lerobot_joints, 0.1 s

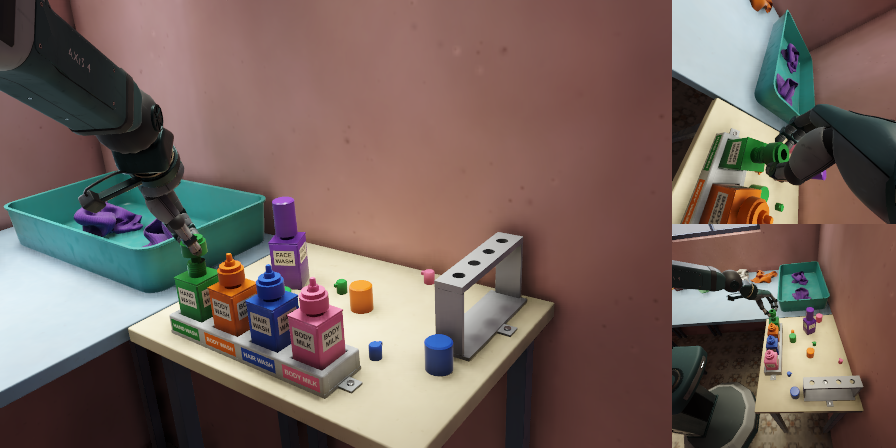R joints -35 8 110 21 -34, 506 306 945, 31 -19 -93, 47 88 -3, 30, tips 15 24 124, 24 70 125, 6 69 125. Torso joints 469. Base. Camera 7 -395 1269, 71 61 -35, 63 -78 -7
{"j1.pos": -35.1, "j2.pos": 8.5, "j3.pos": 110.0, "j4.pos": 20.9, "j5.pos": -34.0, "grip.pos": 31, "thumb_x.pos": 15.2, "thumb_y.pos": 24.3, "thumb_z.pos": 124.4, "index_x.pos": 24.1, "index_y.pos": 69.8, "index_z.pos": 125.4, "middle_x.pos": 5.8, "middle_y.pos": 68.8, "middle_z.pos": 125.3, "t1.pos": 469.3, "forward.pos": 0.0, "left.pos": 0.0, "turn_left.pos": 0.0}

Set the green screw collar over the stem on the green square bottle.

{"j1.pos": -35.1, "j2.pos": 9.4, "j3.pos": 111.1, "j4.pos": 18.9, "j5.pos": -34.0, "grip.pos": 16, "thumb_x.pos": 15.4, "thumb_y.pos": 34.1, "thumb_z.pos": 122.4, "index_x.pos": 23.5, "index_y.pos": 64.8, "index_z.pos": 124.5, "middle_x.pos": 5.7, "middle_y.pos": 62.8, "middle_z.pos": 123.3, "t1.pos": 469.3, "forward.pos": 0.1, "left.pos": 0.0, "turn_left.pos": 0.0}
